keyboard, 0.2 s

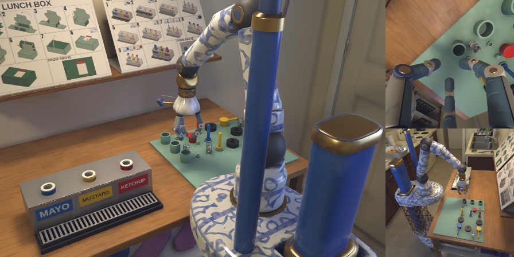R -14 652 1169, -1 100 0, 62 1 78, 36, tips 0 -26 147, 23 13 146, -23 13 147. Base. Camera 790, 1 47 88, 100 -2 0

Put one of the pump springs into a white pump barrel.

> d35 f8 w33 e2 x1
